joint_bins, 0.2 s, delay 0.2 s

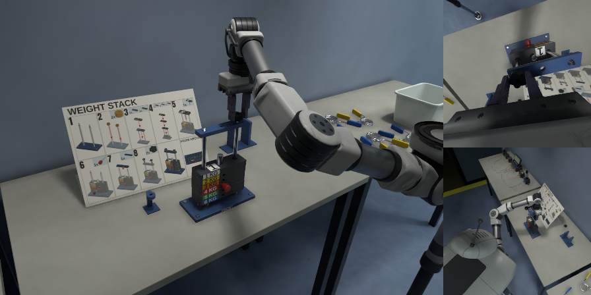R joints -49 108 69 92 69 109 160, 726 -9 282, 0 -1 -100, 50 86 -1, 33. Torso joints 620. Base. Camera 396 773 652, 38 -78 -49, -89 -45 4

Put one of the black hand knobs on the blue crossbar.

128 128 128 128 128 128 128 115 128 128 128 128
